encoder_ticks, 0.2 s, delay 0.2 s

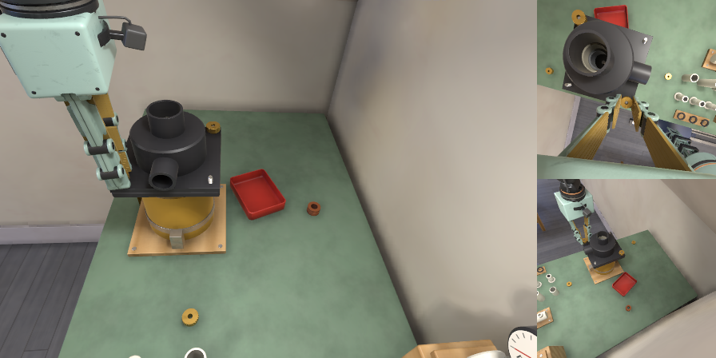R joints 34 35 110 -1 34 49, 631 -407 226, 1 -3 -100, -99 -15 -1, 27. Torso joints 166. Camera 250 -584 581, 70 -14 -70, -10 -99 9
2432,2444,3296,2031,2435,2607,27,166

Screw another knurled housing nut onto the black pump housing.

2435,2443,3299,2041,2430,3038,0,166
